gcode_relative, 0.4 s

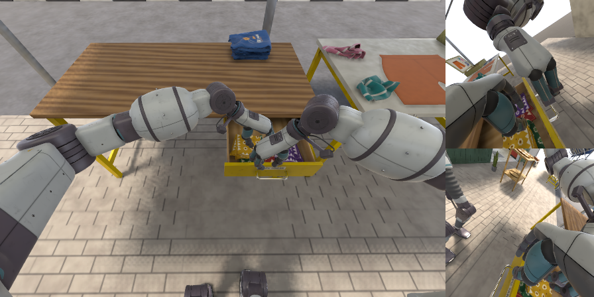R 504 -164 853, 3 -14 -99, -1 99 -14, 24, tips 21 36 153, 30 80 154, 6 81 154. L 595 -134 852, -3 -14 -99, 0 99 -14, 24, tips 21 -36 153, 30 -80 154, 6 -80 155. Base. Head 0 56. Camera 194 3 1409, 56 0 -83, 0 -100 0

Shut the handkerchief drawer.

T1 G91 G1 X0.0 Y0.0 Z0.0 A0.0 B0.0 C0.0 S24.3
T2 G91 G1 X0.0 Y0.0 Z0.0 A0.0 B0.0 C0.0 S24.3
M100 (base) -22.5 19.1 0.0
